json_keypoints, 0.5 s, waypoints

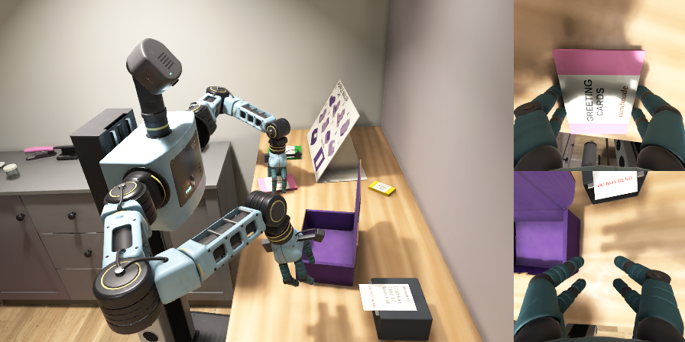R 447 -197 976, 31 17 -94, 3 -99 -17, 40, tips 19 -28 131, 19 28 131, -19 28 131, -19 -28 131. L 292 359 866, -8 -3 -100, 31 -95 0, 98, tips 18 56 131, 19 -58 131, -19 -57 131, -19 56 131. Base. Camera 526 -848 1643, -21 84 -51, 98 19 -9
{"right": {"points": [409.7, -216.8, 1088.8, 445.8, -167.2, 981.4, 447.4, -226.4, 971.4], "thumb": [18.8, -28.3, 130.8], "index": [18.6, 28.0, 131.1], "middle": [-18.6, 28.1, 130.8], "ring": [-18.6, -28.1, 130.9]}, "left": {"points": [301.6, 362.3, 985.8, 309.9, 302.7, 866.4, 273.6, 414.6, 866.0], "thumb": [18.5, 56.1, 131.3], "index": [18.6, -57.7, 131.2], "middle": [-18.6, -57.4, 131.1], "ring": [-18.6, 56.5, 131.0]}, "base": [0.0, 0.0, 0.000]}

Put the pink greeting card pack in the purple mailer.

{"right": {"points": [409.5, -216.5, 1088.2, 446.3, -166.0, 981.3, 448.0, -226.5, 971.0], "thumb": [18.8, -28.2, 130.9], "index": [18.6, 28.9, 130.3], "middle": [-18.6, 28.9, 131.0], "ring": [-18.6, -27.2, 131.2]}, "left": {"points": [301.3, 361.3, 1016.4, 306.9, 310.9, 897.0, 277.0, 405.0, 896.6], "thumb": [18.5, 39.1, 132.3], "index": [18.6, -32.7, 133.1], "middle": [-18.6, -32.3, 133.5], "ring": [-18.6, 34.2, 133.7]}, "base": [-0.3, -0.1, 0.000]}
